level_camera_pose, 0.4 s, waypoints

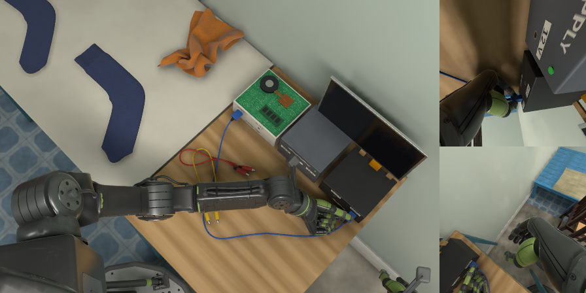R 377 1115 118, -4 78 63, 82 39 -43, 26, tips 15 26 124, 21 67 125, 4 67 126, -12 68 122, -28 70 109. L 328 1257 288, 98 8 -16, 10 -99 12, 0, tips 10 -39 123, 16 -57 126, 7 -45 63, -10 -43 56, -22 -41 51. Base. Camera 1294, 0 93 36, 100 0 0
R594779280496578563582539457026t500500500i500500500m500500500r500500500l500500500 L582814322598508484510401512000t500500500i500500500m500500500r500500500l500500500 B500500500

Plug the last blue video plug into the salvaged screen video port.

L583813323599506485508401512001t507477491i506530486l500499500
